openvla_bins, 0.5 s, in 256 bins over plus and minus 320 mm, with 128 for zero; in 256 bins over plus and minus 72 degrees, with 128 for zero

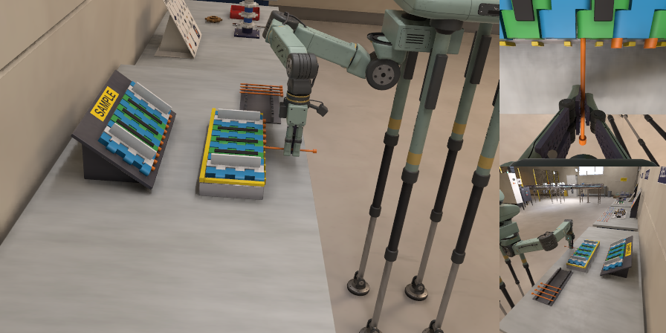R 119 -49 1651, -7 88 47, 1 -47 88, 4. Base. Camera 769, 7 -88 -47

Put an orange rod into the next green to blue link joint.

111 127 128 128 128 128 0 128 128 128
